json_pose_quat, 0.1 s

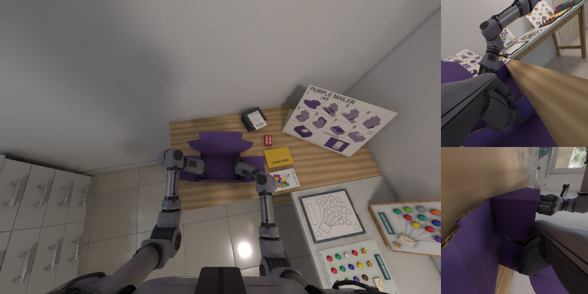R 450 -109 36, 82 6 -58, -8 100 -1, 0, tips 6 41 123, 21 53 126, 5 52 125, -11 51 122, -29 50 110. L 368 110 44, -11 -13 -99, 7 99 -14, 0, tips 14 -41 123, 21 -52 125, 5 -54 125, -11 -55 124, -29 -49 109. Base. Head 0 69. Camera 216 0 856, 36 0 -93, 0 -100 0
{"right": {"position": [0.450, -0.109, 0.036], "rotation": [0.460, -0.038, 0.887, 0.014], "gripper": 0.000, "thumb": [0.006, 0.041, 0.123], "index": [0.021, 0.053, 0.126], "middle": [0.005, 0.052, 0.125], "ring": [-0.011, 0.051, 0.122], "little": [-0.029, 0.050, 0.110]}, "left": {"position": [0.368, 0.110, 0.044], "rotation": [0.052, -0.040, -0.996, 0.068], "gripper": 0.000, "thumb": [0.014, -0.041, 0.123], "index": [0.021, -0.052, 0.125], "middle": [0.005, -0.054, 0.125], "ring": [-0.011, -0.055, 0.124], "little": [-0.029, -0.049, 0.109]}, "base": [0.000, 0.000, 0.000], "head": [0.001, 1.200]}

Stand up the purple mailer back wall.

{"right": {"position": [0.445, -0.109, 0.037], "rotation": [0.399, -0.040, 0.916, 0.023], "thumb": [0.020, 0.080, 0.100], "index": [0.019, 0.029, 0.113], "middle": [0.005, 0.043, 0.119], "ring": [-0.010, 0.044, 0.119], "little": [-0.028, 0.050, 0.110]}, "left": {"position": [0.367, 0.109, 0.041], "rotation": [0.049, -0.040, -0.996, 0.070], "thumb": [0.022, -0.079, 0.100], "index": [0.019, -0.028, 0.113], "middle": [0.005, -0.043, 0.119], "ring": [-0.010, -0.045, 0.119], "little": [-0.028, -0.049, 0.109]}, "head": [-0.001, 1.200]}
